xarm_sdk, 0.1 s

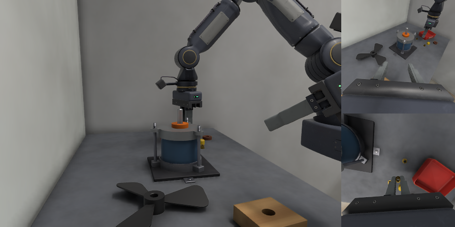R 411 -431 63, 0 0 -100, 3 -100 0, 11. L 443 -36 157, 35 -77 -53, -91 -41 0, 56. Base. Camera 790 266 235, -42 -90 -15, -91 42 -1
right.set_servo_cartesian([410.8, -430.9, 63.3, -180.0, -0.2, 1.7])
right.set_gripper_position(88)
left.set_servo_cartesian([443.1, -35.8, 157.2, -179.9, -58.0, -65.8])
left.set_gripper_position(431)
base.move(0.0, 0.0, 0.0)

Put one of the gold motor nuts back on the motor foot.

right.set_servo_cartesian([411.4, -430.4, 108.2, -179.9, -0.1, 22.3])
right.set_gripper_position(0)
base.move(0.2, 0.0, 0.0)
